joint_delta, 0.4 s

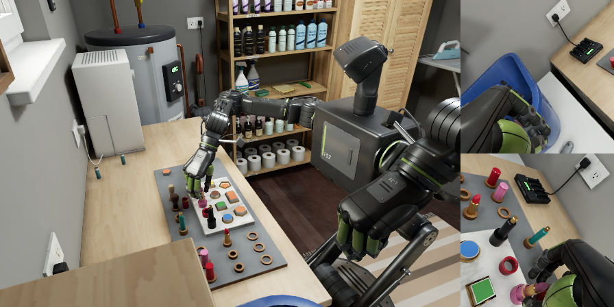R joints 95 43 -84 104 74 -67 33, 554 -116 82, 2 -3 -100, 86 51 0, 23, tips 15 28 124, 24 66 125, 7 66 125, -10 41 64, -22 40 58. L joints 132 69 -87 84 97 -95 6, 478 420 304, 0 1 -100, -98 19 0, 0, tips 15 -41 123, 24 -49 125, 6 -50 125, -10 -41 61, -22 -40 55. Torso joints 338. Camera 786 659 674, -34 -80 -49, -91 41 -3

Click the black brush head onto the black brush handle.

R524493518478533475476501t500499500i500500500m500501500r500499502l501500501 Lt501498499i499501499m500501499r500500500l500499500
